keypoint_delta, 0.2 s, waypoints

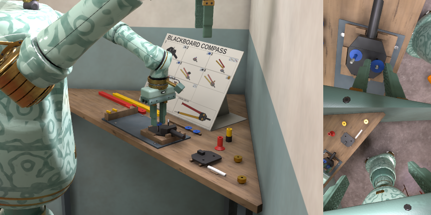R 100 217 1172, 0 100 0, 8 0 -100, 110. L -9 593 1518, 0 100 1, -77 0 -64, 25. Base. Camera 662, 0 34 94, 100 0 0

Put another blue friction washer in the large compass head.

R499500499501501501500501501 L500506501507500504495500493 B500500500
